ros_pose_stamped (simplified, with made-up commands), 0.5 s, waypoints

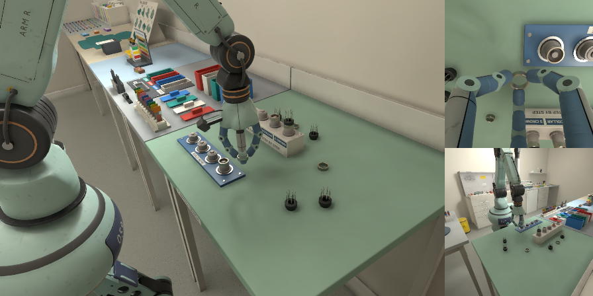R 396 36 79, 1 -1 -100, 22 98 0, 23, tips 0 -19 146, 17 10 146, -17 10 146. Base. Camera 259 -559 497, 13 83 -54, 97 -22 -11
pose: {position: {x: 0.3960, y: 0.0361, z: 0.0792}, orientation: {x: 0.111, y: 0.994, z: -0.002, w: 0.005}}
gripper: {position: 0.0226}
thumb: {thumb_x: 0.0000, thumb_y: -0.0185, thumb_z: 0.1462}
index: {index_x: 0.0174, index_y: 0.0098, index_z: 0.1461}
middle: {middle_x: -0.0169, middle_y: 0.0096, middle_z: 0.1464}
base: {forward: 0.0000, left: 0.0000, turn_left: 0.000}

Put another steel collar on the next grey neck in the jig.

pose: {position: {x: 0.3418, y: 0.1310, z: 0.0707}, orientation: {x: 0.111, y: 0.994, z: 0.001, w: 0.003}}
gripper: {position: 0.0076}
thumb: {thumb_x: 0.0000, thumb_y: -0.0123, thumb_z: 0.1435}
index: {index_x: 0.0089, index_y: 0.0052, index_z: 0.1422}
middle: {middle_x: -0.0087, middle_y: 0.0049, middle_z: 0.1425}
